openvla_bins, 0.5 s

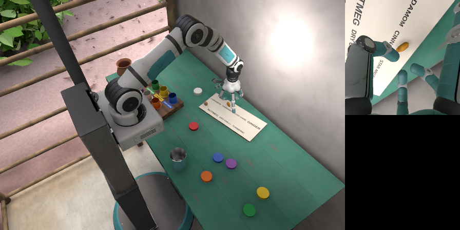R 339 -100 1427, 8 64 76, 94 -31 16, 28, tips 0 -22 133, 110 -36 132, 13 18 133, -13 18 133, -111 -36 131. Base. Camera 1123, -9 -64 -76

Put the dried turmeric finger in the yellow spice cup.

132 150 157 128 128 128 42 128 130 128 128 128 128 128 127 128 128 127 128 129 128 129 128 128 128
